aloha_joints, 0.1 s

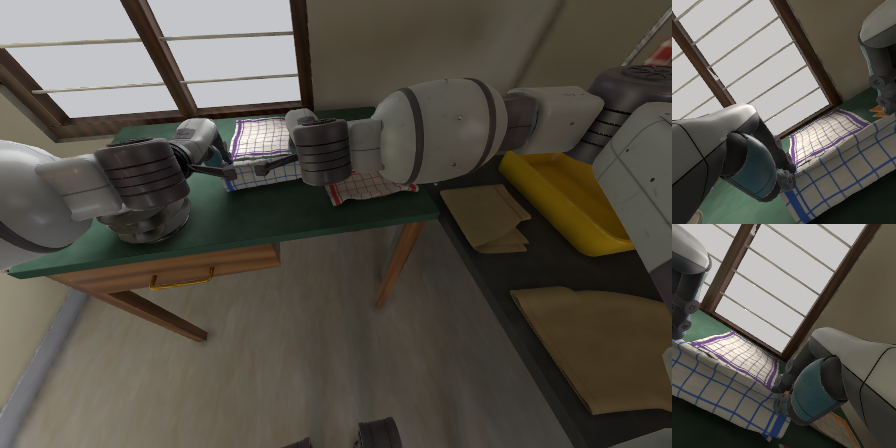R joints 123 40 -95 127 -163 84 -86, 753 -29 896, 49 3 -87, 87 0 49, 0, tips 21 46 153, 33 63 155, 6 60 154. L joints 122 58 -95 130 16 -70 88, 757 163 896, 50 -3 -87, -87 1 -50, 0, tips 23 -45 154, 31 -61 154, 6 -58 154. Torso joints 287. Base. Head -12 52. Camera 250 -15 1230, 61 -12 -78, -20 -98 0
[2.130, 1.018, -1.658, 2.273, 0.276, -1.221, 1.543, 0.00, 0.023, -0.045, 0.154, 0.031, -0.061, 0.154, 0.006, -0.058, 0.154, 2.143, 0.702, -1.664, 2.215, -2.845, 1.470, -1.504, 0.00, 0.021, 0.046, 0.153, 0.033, 0.063, 0.155, 0.006, 0.060, 0.154, 0.287, 0.000, 0.000, 0.000, -0.201, 0.901]

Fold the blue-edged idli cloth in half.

[2.111, 1.027, -1.661, 2.298, 0.274, -1.239, 1.545, 0.00, 0.024, -0.068, 0.145, 0.029, -0.047, 0.148, 0.007, -0.055, 0.151, 2.129, 0.705, -1.670, 2.239, -2.838, 1.490, -1.498, 0.00, 0.023, 0.069, 0.145, 0.029, 0.046, 0.148, 0.007, 0.054, 0.151, 0.287, 0.000, 0.000, 0.000, -0.202, 0.900]
